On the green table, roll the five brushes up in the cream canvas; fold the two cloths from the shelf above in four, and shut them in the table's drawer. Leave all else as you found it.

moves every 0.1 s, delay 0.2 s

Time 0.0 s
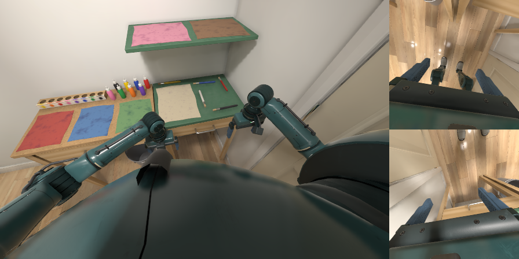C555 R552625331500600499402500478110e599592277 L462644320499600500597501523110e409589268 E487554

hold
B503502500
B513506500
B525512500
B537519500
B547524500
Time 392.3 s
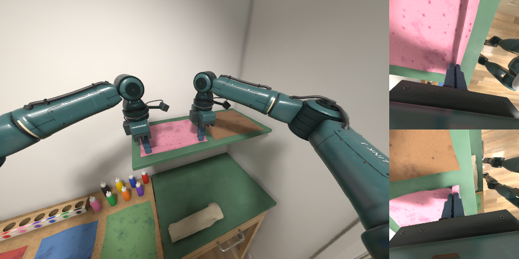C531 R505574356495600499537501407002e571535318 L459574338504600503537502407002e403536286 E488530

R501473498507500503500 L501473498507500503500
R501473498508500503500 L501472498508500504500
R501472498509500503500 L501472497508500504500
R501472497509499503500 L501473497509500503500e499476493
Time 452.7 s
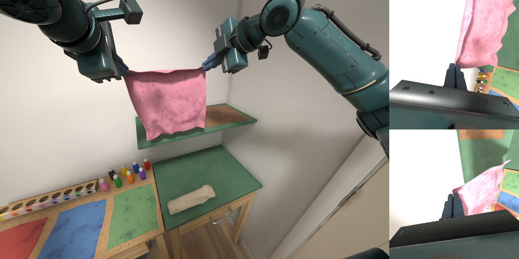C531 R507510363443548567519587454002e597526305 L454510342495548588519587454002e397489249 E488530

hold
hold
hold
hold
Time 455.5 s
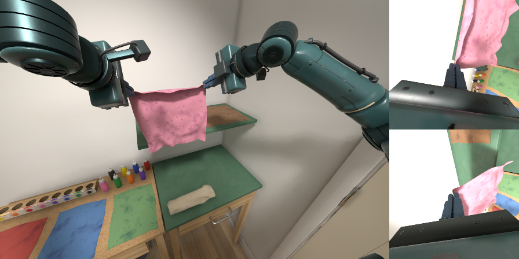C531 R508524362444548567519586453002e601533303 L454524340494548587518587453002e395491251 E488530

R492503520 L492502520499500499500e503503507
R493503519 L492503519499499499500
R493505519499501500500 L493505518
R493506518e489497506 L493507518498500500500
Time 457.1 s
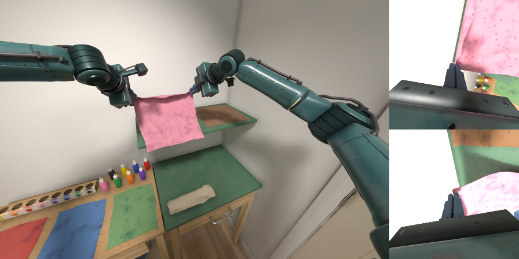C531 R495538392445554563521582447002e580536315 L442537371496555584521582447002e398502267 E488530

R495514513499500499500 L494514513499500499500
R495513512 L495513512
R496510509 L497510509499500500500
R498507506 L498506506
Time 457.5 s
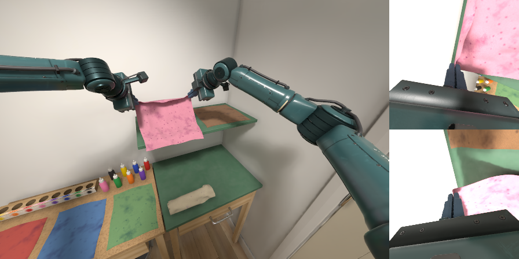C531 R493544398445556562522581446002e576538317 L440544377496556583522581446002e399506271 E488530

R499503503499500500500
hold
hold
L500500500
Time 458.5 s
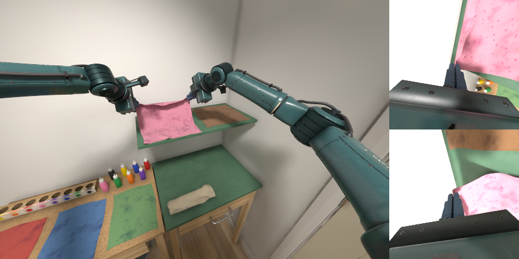C531 R492546400445557562522581445002e574539317 L439546379496556583522581446002e399507272 E488530

R505506490503501500500 L505506489502498502500
R507507488503501500500 L506508487503498502500e500495497
R508508486503501500500 L507508487503499502500
R507509485503501500500 L507509486502499502500
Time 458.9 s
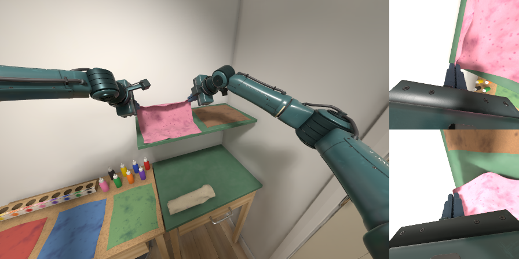C531 R493548397446555564521582448002e578541316 L440548376494555583521582447002e398506271 E488530

R507510485503501501500e519504492 L506510484502499502500
R506510485503500501500 L505510484503500501500
R506510485504500501500 L505510485503500501500
R506511486504500501500 L505511486504500502500
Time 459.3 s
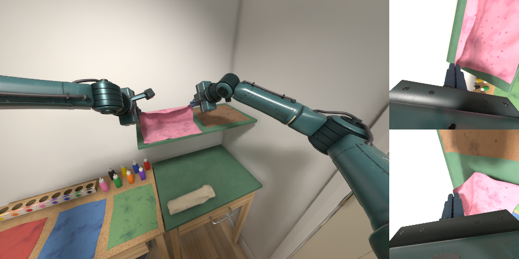C531 R496552391447551567520585451002e586543313 L443552370491551585520585451002e398506270 E488530

R506512487503500502500 L505512487504500502500
R506512488503500502500 L505512488504500501500
R505512489504500501500 L504512489504499501500
R504513489504500501500 L504513489504499502500e500503504
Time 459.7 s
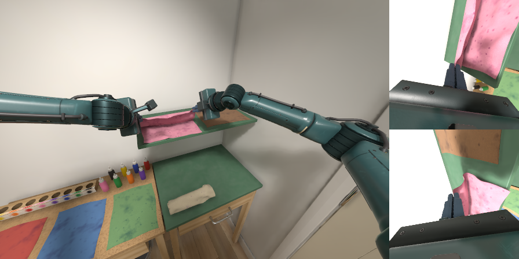C531 R499556385445546570518588456002e593546310 L446556364491546588518588456002e396507270 E488530

R504512490504500502500 L504513489504500502500
R505512490504500502500 L504512490504500502500
R504513491504500501500 L503513491503500502500
R503513491504500501500 L503513491503500502500
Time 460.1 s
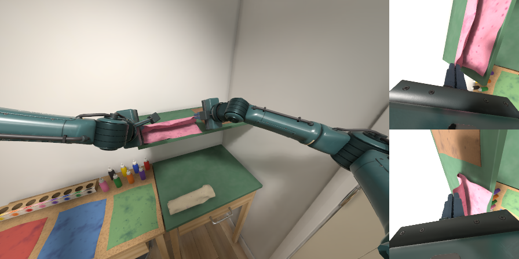C531 R501562380444540573516591462002e599552306 L448562358489540591516591462002e395511272 E488530

R504514492504500501500 L504514492504500501500
R504513492503500502500 L504513492504500501500
R503512493503500502500 L503512493503500501500
R502509495 L502509495502499501500
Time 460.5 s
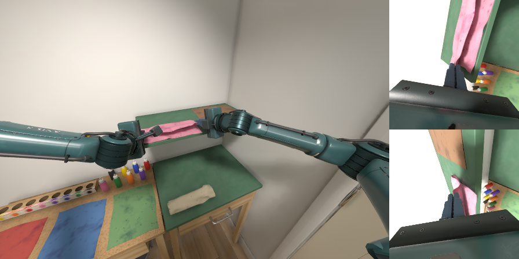C531 R502567377444536575514593467002e601556303 L449567355489536593514593466002e396514274 E488530

R501506497502500500500 L501506496501499501500
R501503498 L501503498501500501500
L500501499
hold
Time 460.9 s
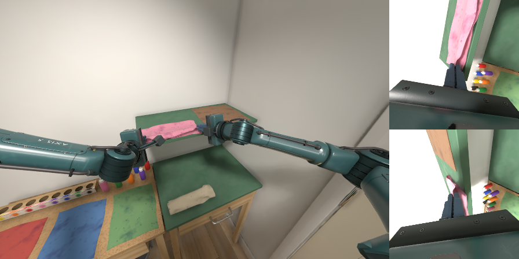C531 R503571374443532576513594470002e603559301 L450571353488532594513594469002e396517276 E488530

hold
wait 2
R500499501500501501510 L499499500500500500510
R500498501500501501511 L499498500500500500511
R499497500 L500497500
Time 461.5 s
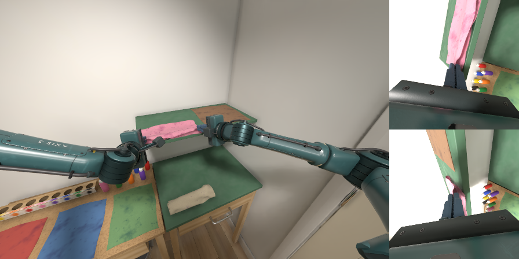C531 R504571374443532576513594470002e603559301 L450571352488532594512594469002e396517276 E488530

R499497499500500500505 L501497501501500500505
R499497500 L500497501e503496500
R500498500 L500498500
R500499500
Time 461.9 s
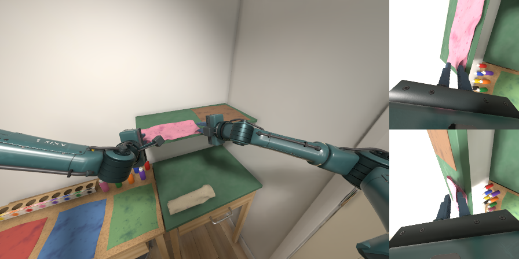C531 R503570374443532576512595470018e603559301 L450570353488531594512595470018e396516276 E488530

L500500500
hold
hold
R501499498 L501500497
R502499496 L501499494
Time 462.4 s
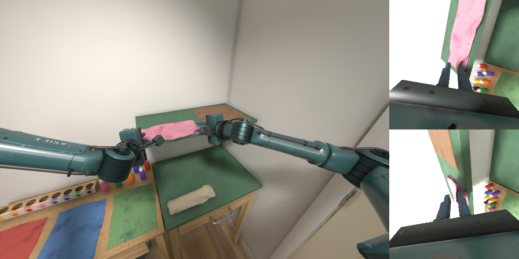C531 R503570374443532576512595470018e603559301 L450570353488531594512595470018e397515275 E488530

R504499493 L503498491
R505499491 L504498488
R506498490 L504498486
R505498490 L504497486499500500506
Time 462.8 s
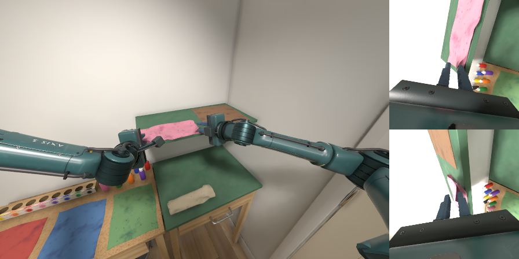C531 R504569372443532576512595470018e604559301 L451569350488531594512595470018e397515275 E488530

R505498490 L504495490498499499500
R506498492 L506492494496500499510
R505495496498500499500 L508487499493500498500
R505492502496501497497 L508483503490500496507e503482491
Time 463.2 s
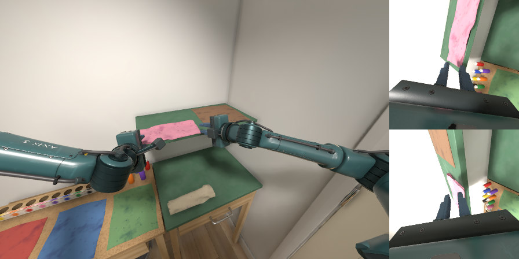C531 R507568367443531576512595470018e608558297 L453567345488534593513594467032e397513274 E488530

R505487508494503496500 L508483506489498494500
R505486512492503495500 L508486507490496492504
R504486514491503495500 L507492508493492490500
R504487514491503495497 L505497509495489489504
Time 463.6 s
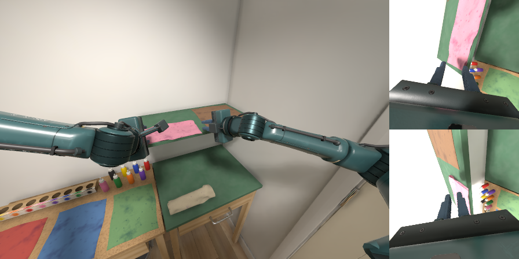C531 R509563370448541575516591462015e606553300 L456560347489548587522586455043e398507271 E488530

R503492514493503496500 L505500510495487489500
R502497513495502497500 L505500510495486488504
R501501513495501497500 L505500510496486488500
R501502513496501497500 L505500510496487488503
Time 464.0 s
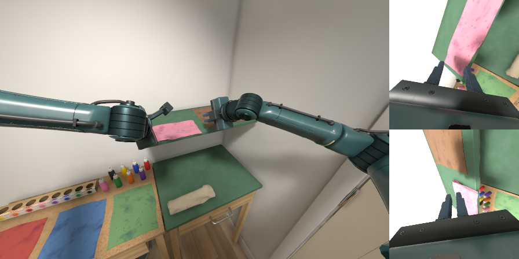C531 R510560375453551572519586452012e603549303 L458560350483556581541579454051e402507274 E488530

R501503514496501497500 L505500510496487488500e514501509
R501502513496501497503 L506501510496486489504
R501502513496501497500 L506500510496486489500
R501503513496501497497 L506500509495487488504
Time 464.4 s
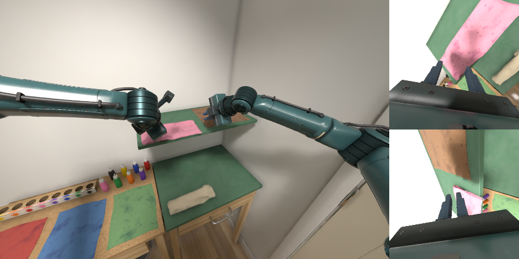C531 R511561381456557569522582447012e599547306 L461560355478564573563567460058e407508279 E488530

R501503514496502498500 L505500509495487488500
R501502513496502498500 L506500510496486488503
R501502513496501497500 L507500510496486488500
R501502513496501497500 L507501510496486489503
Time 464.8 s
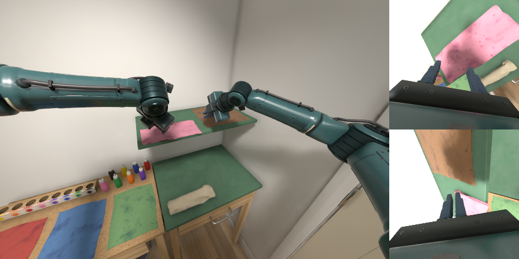C531 R511562387460563566524577441007e595546309 L463560359476573564580552470065e413510283 E488530

R501503513496501497500e487493507 L506502511497486489500
R501503513496501497500e488492506 L506504511498486489503
R501502513496501497503 L506506512499485489500
R501503513496501497503 L506506512499485489503
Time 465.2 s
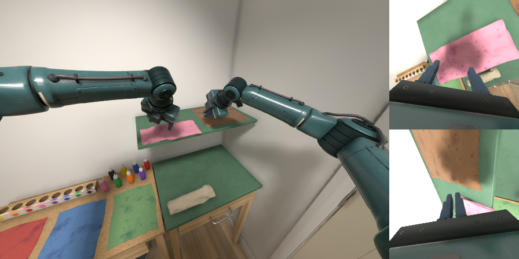C531 R512563393464569562527572436007e588543312 L466561364477581554593534489071e420514287 E488530

R501503513496501497496 L507506512498485489500
R501502513496502498490 L507506512498485490503
R502502513496502498500 L506507512499485490500
R501502513496501497500 L506506513499485489503
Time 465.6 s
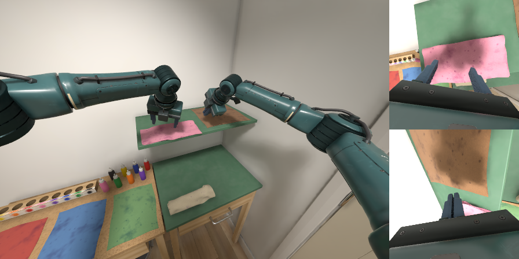C531 R512565398468575558528566431000e582542315 L469564369479586547598519510077e427518291 E488530

R501502513496501497500 L507506513499485489500
R501502512496501497500 L507506512499486490500
R501502510497501498500 L506505509499489492500
R500501506498501499500 L504503506499493495500
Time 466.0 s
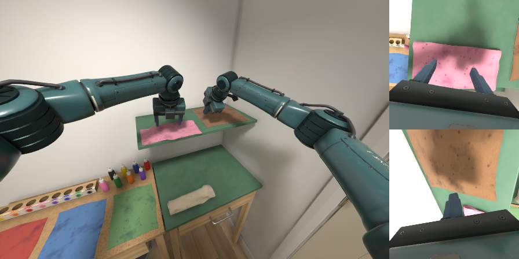C531 R513565403471579554530562427000e577540317 L471566373482589541596506529080e432522293 E488530

R500500503 L501502503500496497500
L500500501500499499500
hold
hold
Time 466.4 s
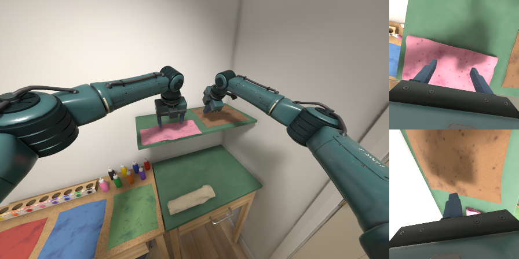C531 R513566405473581553530559425000e572539318 L472567376484591539592500538080e436524294 E488530

hold
hold
L500500501
L500499501
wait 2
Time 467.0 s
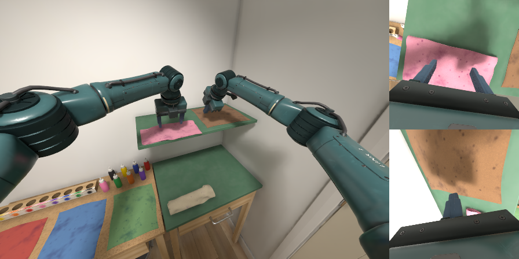C531 R513566405473580553530559425000e572539318 L472567376484591539593500538080e437524294 E488530

hold
L500502501
L499505502
L499508503e502501500
L498510503
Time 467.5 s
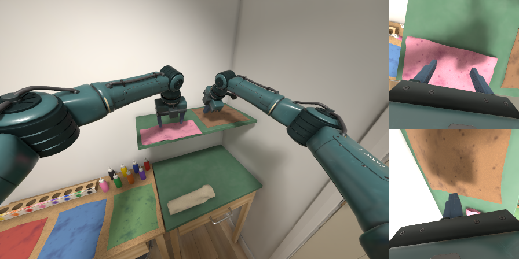C531 R513566405473580553530559425000e572539318 L472568376484591539593500537080e437525294 E488530

L499510503
L499510503501500500500
L499508503
L499507502
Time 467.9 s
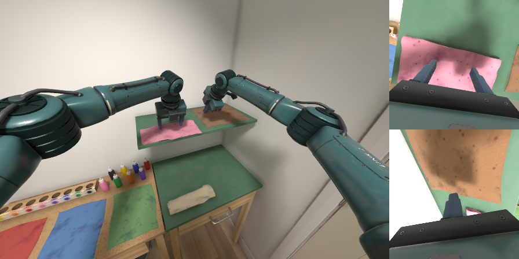C531 R513565405473580553530559425000e572539318 L472571378484591539593500537080e437526295 E488530

hold
hold
hold
L500500500
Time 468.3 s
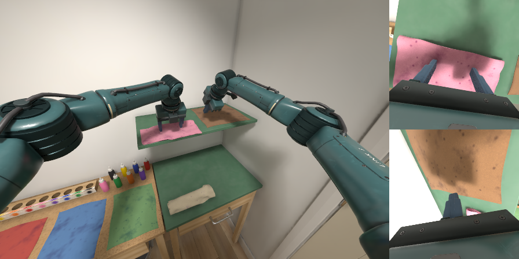C531 R513565405473580553530559425000e572539318 L472573378484591540593500537080e437527295 E488530

L499501501
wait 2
L500501500
L500502501
hold
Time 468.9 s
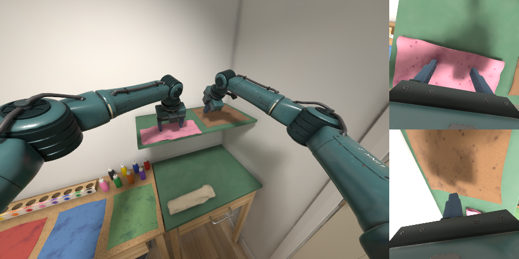C531 R513565405473580553530559425000e572539318 L471574378484591540593500537080e437527295 E488530

hold
L500501500500500500494
hold
L500502501
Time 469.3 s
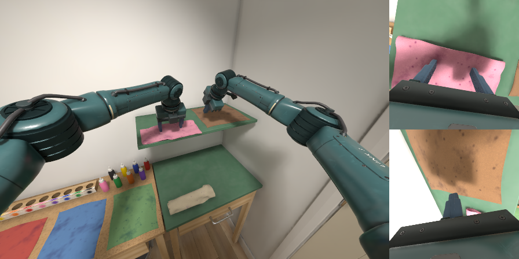C531 R513565405473580553530559425000e572539318 L471574379484591540593500537080e437528295 E488530

hold
L500502500500500500494
hold
L500502501500500500497
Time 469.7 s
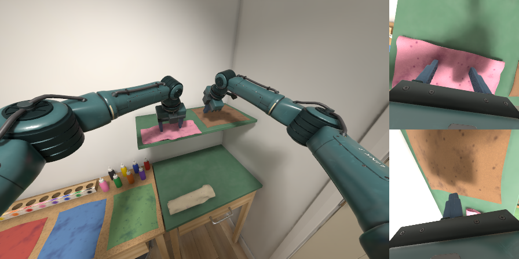C530 R513565405473580553530559425000e572539318 L471574379484590540593500538074e438528295 E488530

hold
L500503501
hold
L500503500499500500494
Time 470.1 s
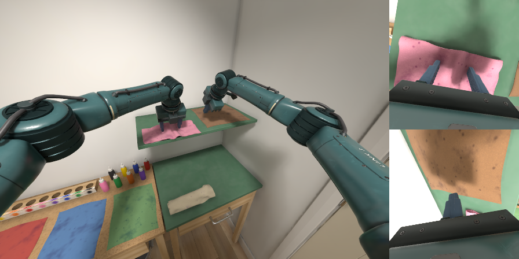C530 R513565405473580553530559425000e572539318 L471574379484590540593500538065e438528295 E488530

hold
hold
hold
L500503501500500500500
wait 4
